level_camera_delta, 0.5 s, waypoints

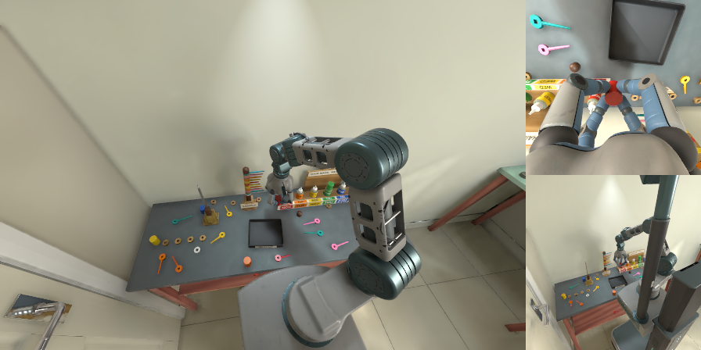R 66 653 465, 0 100 0, -79 0 61, 20, tips 0 -20 155, 21 0 156, 0 19 157, -19 0 157. Base. Camera 788, 0 73 68, 100 0 0

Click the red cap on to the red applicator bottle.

R542481572500499499485t500534475i451500455m500450452r549500453 B500500500
